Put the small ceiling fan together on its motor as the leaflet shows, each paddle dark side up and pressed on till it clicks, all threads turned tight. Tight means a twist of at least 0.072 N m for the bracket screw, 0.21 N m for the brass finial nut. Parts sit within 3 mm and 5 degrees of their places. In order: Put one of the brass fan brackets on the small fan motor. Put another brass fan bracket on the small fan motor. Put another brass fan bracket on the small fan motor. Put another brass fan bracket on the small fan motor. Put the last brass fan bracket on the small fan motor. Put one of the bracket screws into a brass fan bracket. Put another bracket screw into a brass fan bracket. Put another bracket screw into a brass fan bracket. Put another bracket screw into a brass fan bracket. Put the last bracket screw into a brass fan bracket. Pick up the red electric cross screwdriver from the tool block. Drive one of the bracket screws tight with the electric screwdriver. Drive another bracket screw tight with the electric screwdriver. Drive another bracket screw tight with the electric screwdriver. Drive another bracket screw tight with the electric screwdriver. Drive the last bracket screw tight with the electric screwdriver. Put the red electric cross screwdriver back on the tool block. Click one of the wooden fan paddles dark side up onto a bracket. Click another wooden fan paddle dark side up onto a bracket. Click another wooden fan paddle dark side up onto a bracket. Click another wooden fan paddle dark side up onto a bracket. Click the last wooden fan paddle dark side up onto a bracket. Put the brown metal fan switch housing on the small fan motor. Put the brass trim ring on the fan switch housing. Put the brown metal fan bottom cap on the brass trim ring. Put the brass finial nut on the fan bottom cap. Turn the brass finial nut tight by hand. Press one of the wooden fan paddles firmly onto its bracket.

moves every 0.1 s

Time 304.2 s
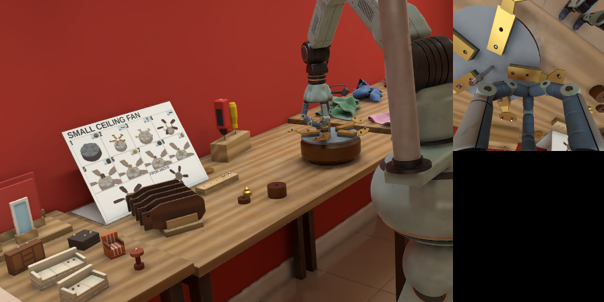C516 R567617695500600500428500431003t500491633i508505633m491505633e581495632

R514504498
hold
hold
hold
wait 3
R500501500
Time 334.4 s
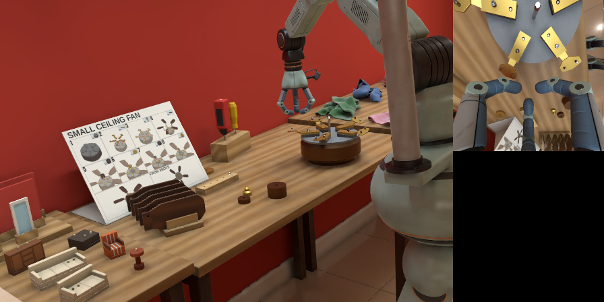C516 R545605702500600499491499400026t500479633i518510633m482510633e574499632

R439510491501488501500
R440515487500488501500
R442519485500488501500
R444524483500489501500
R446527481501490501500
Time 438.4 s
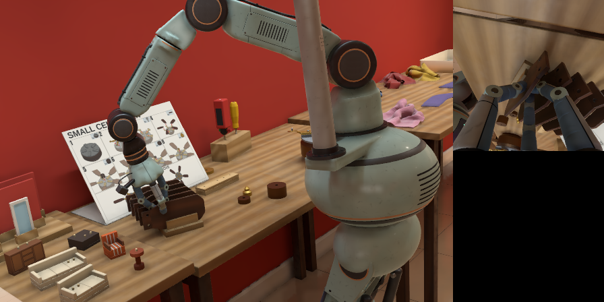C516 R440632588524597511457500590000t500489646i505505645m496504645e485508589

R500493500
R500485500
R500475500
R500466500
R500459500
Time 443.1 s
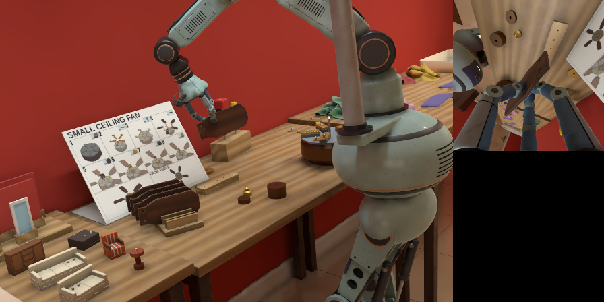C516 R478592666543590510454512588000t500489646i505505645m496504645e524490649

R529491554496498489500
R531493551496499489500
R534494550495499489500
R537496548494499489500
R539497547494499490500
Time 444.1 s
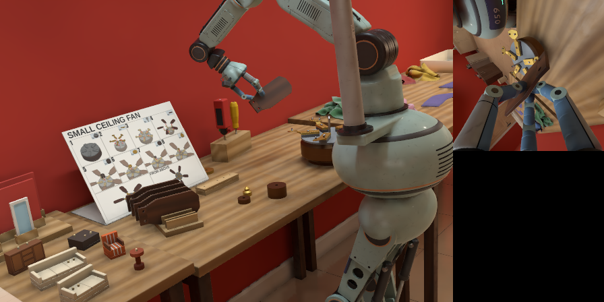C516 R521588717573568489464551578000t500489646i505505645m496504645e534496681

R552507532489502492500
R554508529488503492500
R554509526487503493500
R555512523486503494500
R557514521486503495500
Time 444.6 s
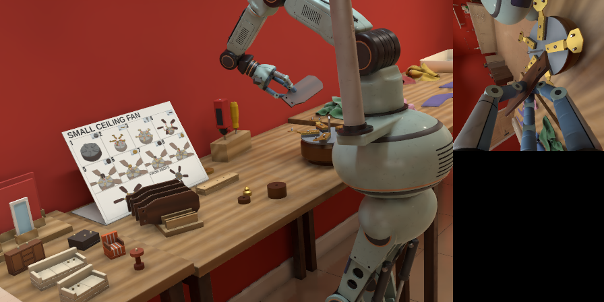C516 R551592732579553470476572565000t500489646i505505645m496504645e543504698

R557515517486504496500
R558516514485505496500
R558518511485505497500
R558520508485506498500
R557522504485507498500
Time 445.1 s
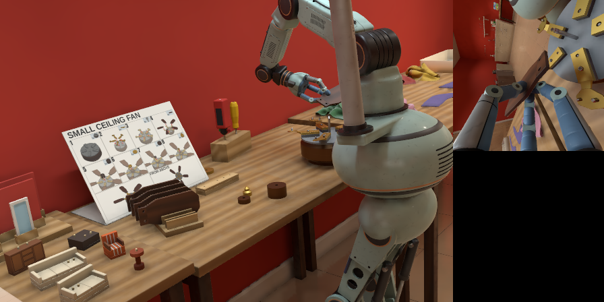C516 R583601739578537449486589543000t500489646i505505645m496505645e557516714

R555525501485507499500
R551526499485506501500
R545526497487506501500
R534522497491504501500
R523516497494503501500
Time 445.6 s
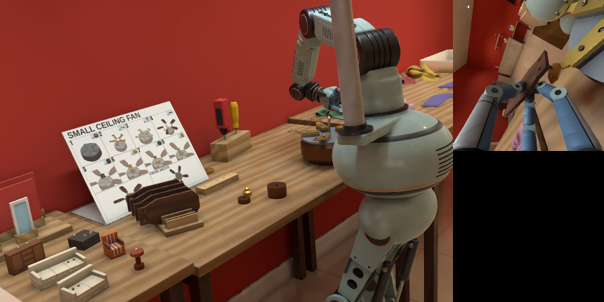C516 R609614738570522433490597521000t500489646i505505645m496505645e573534725

R512508498497501500500
hold
hold
hold
hold
hold
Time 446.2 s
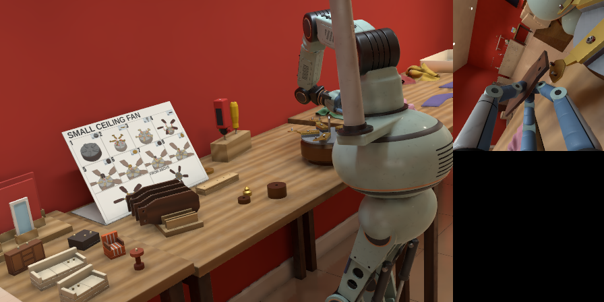C516 R612616738570520431490598518000t500489646i505505645m496505645e575536726

hold
R500501500
R500503499
R499503499501501499500
R499503499502501499500
R500503499502500499500
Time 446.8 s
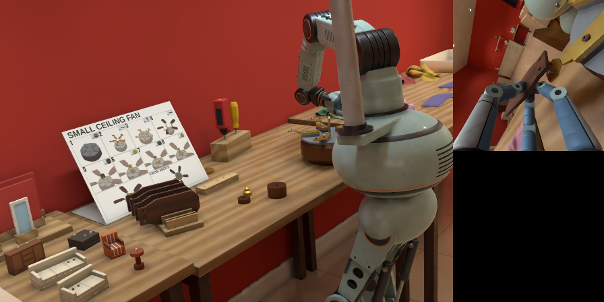C516 R611618737569521431491597520000t500489646i505505645m496505645e575537726

R500503498502500499500
R499503499
R499504500
R499504501
R499504501
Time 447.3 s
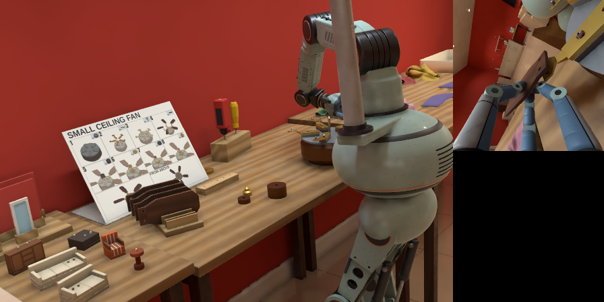C516 R611620737570521431492597522000t500489646i505504645m496505645e575538726

R500504500
R500504500
R500503501
hold
hold
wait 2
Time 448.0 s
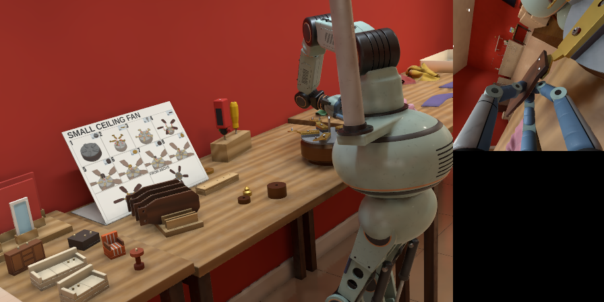C516 R611621737570521431492597522000t500489646i505504645m496505645e575540726

hold
R499502500
R499503501
R499503501
R500504501i462477455
R499506501
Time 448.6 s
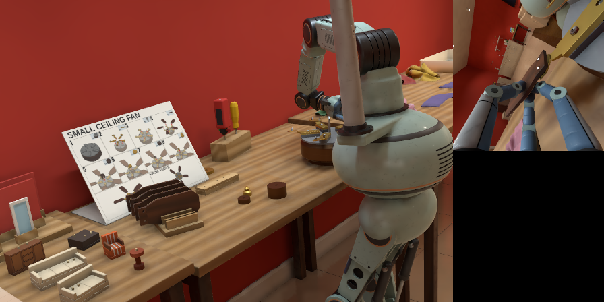C516 R611622737570521431492597522000t500489646i505504645m496504645e575541726

R499507501
R499508502
R499508502
Rt500538470i462479456
hold
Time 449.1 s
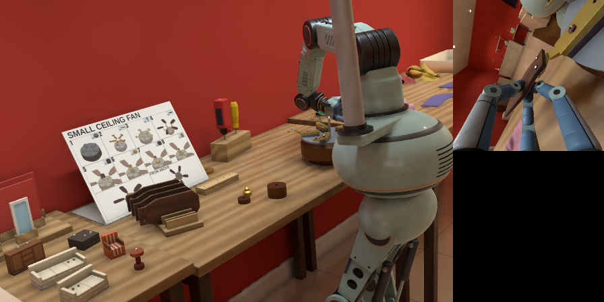C516 R611623737570520431492597521000t500486647i505501644m496502645e575542726

Rm537480456
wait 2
R499504501
R499501500
R500498500
R500496500
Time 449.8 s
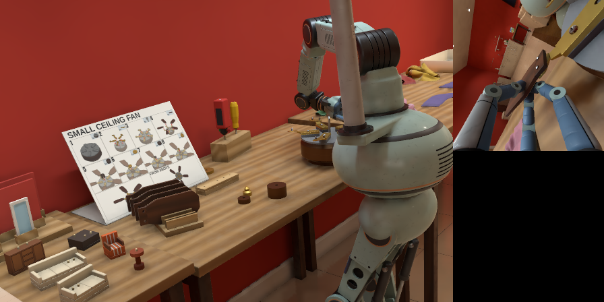C516 R611622737570521431492597522000t500488646i505503645m496504645e575541726

Rt500537471m537478455
R500498500
hold
hold
hold
R500500500
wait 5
Ri463477455m536477455
Ri464477455
Rt500527482i472482471m527482471
Rt500509496i493494494m507494494
Rt500499500i504500500m496500500
Rt500496500i506501500m494501500
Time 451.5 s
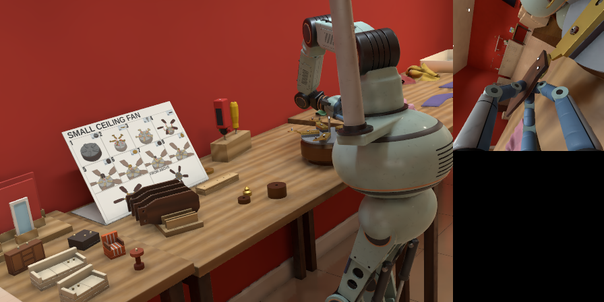C516 R611622737570521431492597522005t500487646i507506645m493506645e575541726

Rt500495499i509502500m491502500
Rt500486500i516506501m483507501
Rt500489501i516507502m483507502
Rt500494501i510505502m489505501
Ri503502501m497501500
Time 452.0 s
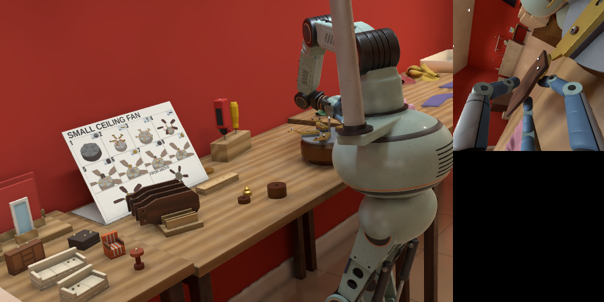C516 R611622737570521431492597522037t500475647i524512647m476513646e575541726

Rt500501500i499500500m502499500
hold
Ri498500500
hold
R500500501m500501500
R498498504t500508497i491495496m510495496
R495497508501500501500t500501500i499500500m501500500
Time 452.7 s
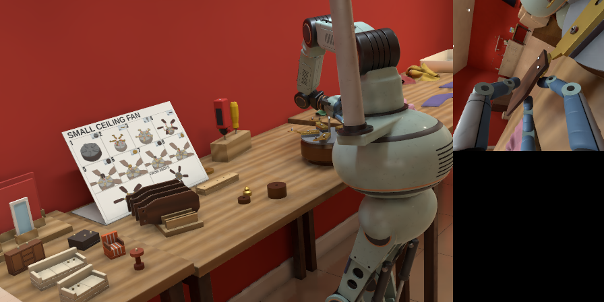C516 R611621738570521431492597522030t500477646i520511646m479511646e575541726

R492496513503500504500t500509497i488493495m512493495
R490493517506500506500t500498501i501501501m499501501
R490488518510500510500t500507497i491495496m509495496
R489483518513499513500t500495502i505503503m495503503
R485478513514499512500t500496502
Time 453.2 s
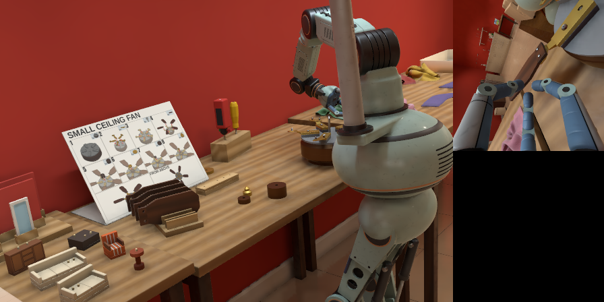C516 R605617747565541436477591535015t500483644i513507643m487507643e574531724

R477476508515499510500
R466477504514498507500i503502501m497502501
R456480501513498503500
R447486499513498500500
R442490497512497499500
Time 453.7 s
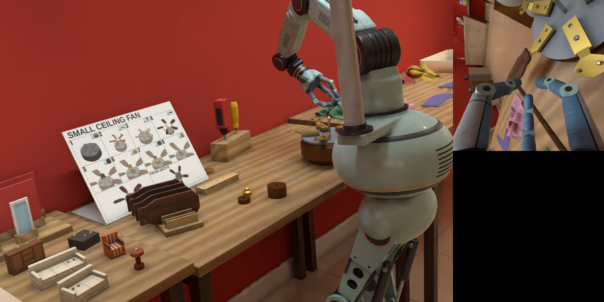C516 R588607749562561451467577554028t500478647i519511646m481511646e565512715

R440493495512497499500
R440495493512498500500
R441495490511499501500
R441496488511499501500
R442497485511499501500
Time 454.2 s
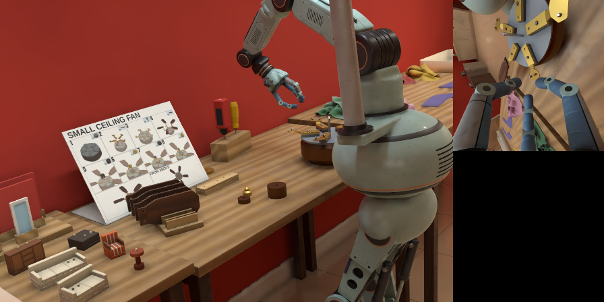C516 R551603745565570470464562570028t500478647i519511646m481511646e548508704

R443498482510499502500
R443498480510499503500
R443499478510499504500
R445500475509499504500
R446500472509499504500
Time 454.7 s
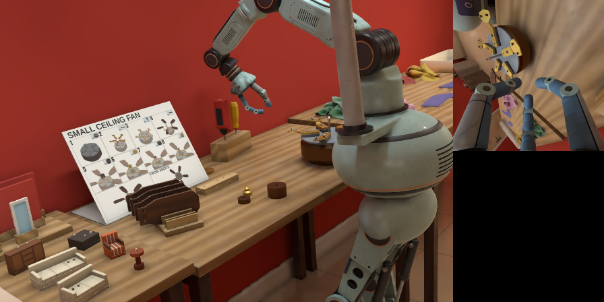C516 R520603734561578486460546579028t500478647i519511646m481511646e535507692

R448501470508500505500
R449502469507500505500
R450502467507500505500
R451503464507500506500
R452504462507500506500
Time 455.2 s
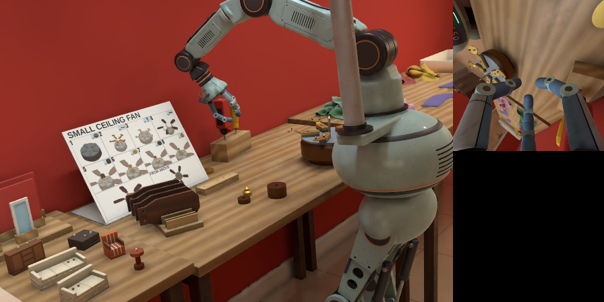C516 R492604716554584498456530585028t500478647i519511646m481511646e523508678

R455504461506501506500
R457504459505501506500
R459504458504501507500
R460506455504501507500
R462506453504501506500
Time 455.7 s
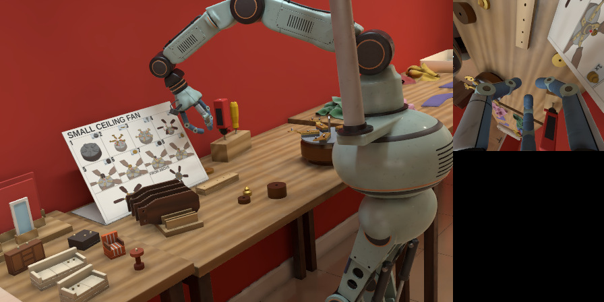C516 R468606693544590506455516588028t500478647i519511646m481511646e514512664

R464506453503501506500
R466507452503501507500
R467508450502501507500
R469508449502501507500
R471509449502501506500
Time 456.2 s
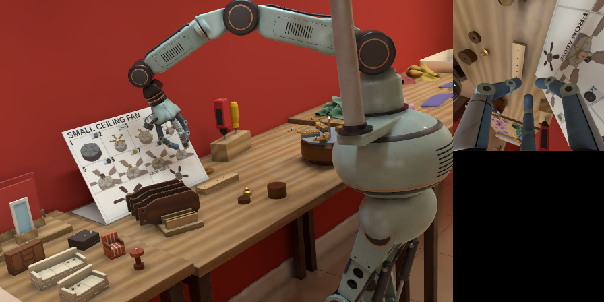C516 R449610666534594511455506589028t500478647i519511646m481511646e508518648

R473509448501501506500
R476510451500501506500
R479509455500501506500
R485508466500501504500
R490506477500500503500
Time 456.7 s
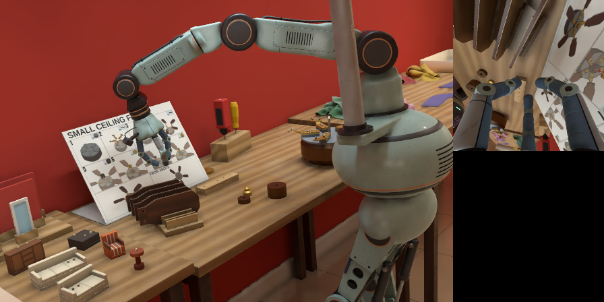C516 R437615640525596512457500590028t500478647i519511646m481511646e504528635

R495503489
R498501497
hold
hold
hold
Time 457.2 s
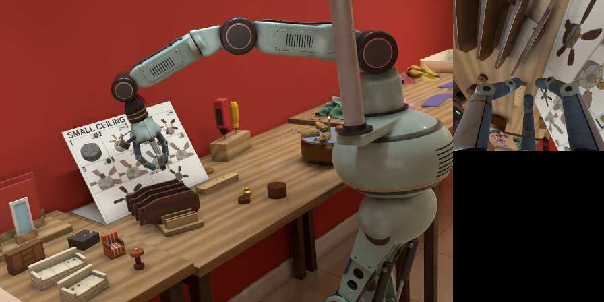C516 R435616638523597512456500590028t500478647i519511646m481511646e504529633

B496504500
B489511500
B483519500
B477525501
B473529501
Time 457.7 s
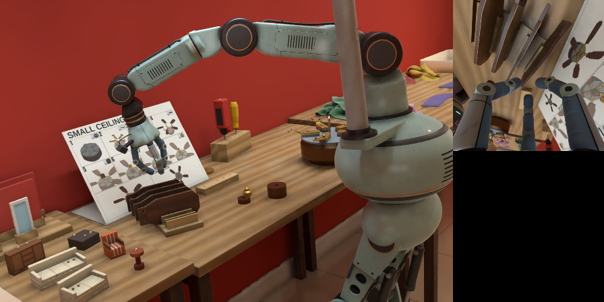C516 R435616625523597512456500590028t500478647i519511646m481511646e504529623

B470532501
B470532500
B471531500
B474528500
B479524501
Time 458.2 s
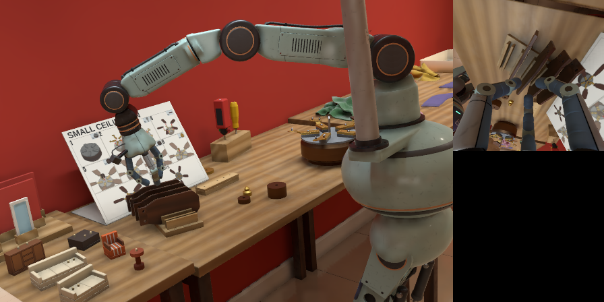C516 R435616602523597512456500590028t500478647i519511646m481511646e504529600

B484518501
B490510500
hold
hold
hold
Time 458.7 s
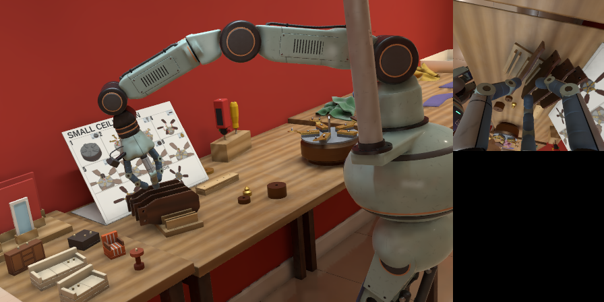C516 R435616597523597512456500590028t500478647i519511646m481511646e504529593

hold
hold
hold
hold
hold
R500501500
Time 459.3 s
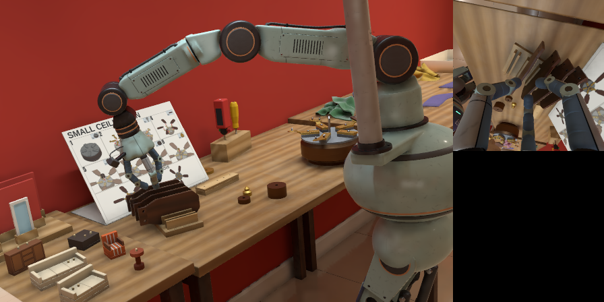C516 R435616597523597512456500590028t500478647i519511646m481511646e504529593

R501501500500501500500
hold
hold
hold
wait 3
R501504500
